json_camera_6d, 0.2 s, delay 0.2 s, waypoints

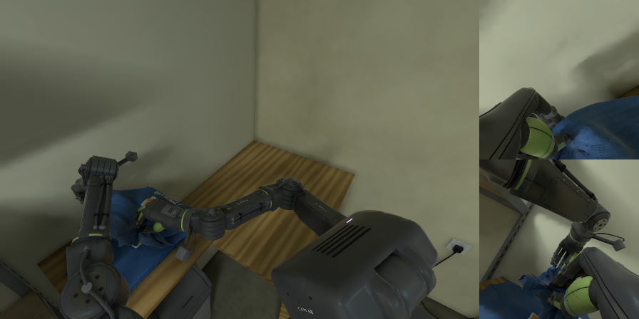R -283 189 657, -73 47 49, -63 -75 -22, 2, tips 16 34 125, 21 51 126, 4 52 126, -12 49 122, -28 49 109. L -456 128 754, -12 78 62, 85 40 -34, 3, tips 16 -33 125, 23 -51 126, 6 -51 126, -12 -48 122, -27 -48 110. Base. Camera 1745, -2 -80 -60
{"right": {"position": [-0.283, 0.189, 0.657], "rotation": [-0.262, 0.472, -0.842, -0.629, -0.745, -0.222], "gripper": 0.002, "thumb": [0.016, 0.034, 0.125], "index": [0.021, 0.051, 0.126], "middle": [0.004, 0.052, 0.126], "ring": [-0.012, 0.049, 0.122], "little": [-0.028, 0.049, 0.109]}, "left": {"position": [-0.456, 0.128, 0.754], "rotation": [0.512, -0.487, 0.707, 0.851, 0.402, -0.339], "gripper": 0.003, "thumb": [0.016, -0.033, 0.125], "index": [0.023, -0.051, 0.126], "middle": [0.006, -0.051, 0.126], "ring": [-0.012, -0.048, 0.122], "little": [-0.027, -0.048, 0.110]}, "base": [0.000, 0.000, 0.000]}

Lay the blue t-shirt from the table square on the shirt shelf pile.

{"right": {"position": [-0.312, 0.243, 0.643], "rotation": [-0.261, 0.472, -0.842, -0.630, -0.745, -0.222], "gripper": 0.000, "thumb": [0.019, 0.068, 0.109], "index": [0.019, 0.031, 0.117], "middle": [0.004, 0.042, 0.120], "ring": [-0.012, 0.047, 0.121], "little": [-0.028, 0.050, 0.109]}, "left": {"position": [-0.487, 0.180, 0.738], "rotation": [0.498, -0.408, 0.765, 0.860, 0.349, -0.374], "gripper": 0.000, "thumb": [0.019, -0.066, 0.111], "index": [0.019, -0.032, 0.118], "middle": [0.005, -0.041, 0.121], "ring": [-0.012, -0.047, 0.122], "little": [-0.027, -0.049, 0.110]}, "base": [-0.001, -0.001, 0.000]}
